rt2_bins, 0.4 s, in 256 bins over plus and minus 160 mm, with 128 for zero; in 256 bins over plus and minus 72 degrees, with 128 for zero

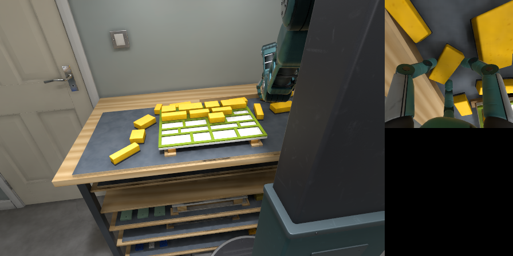R 576 -198 927, 0 0 -100, -67 74 0, 56, tips 0 -37 154, 31 18 153, -32 18 154. Base. Camera -350 282 1404, 83 -7 -55, -12 -99 -5

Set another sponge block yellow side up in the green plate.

0 127 131 144 128 128 128 187 128 135 126 128 128 127 136 123 127 128 128 128
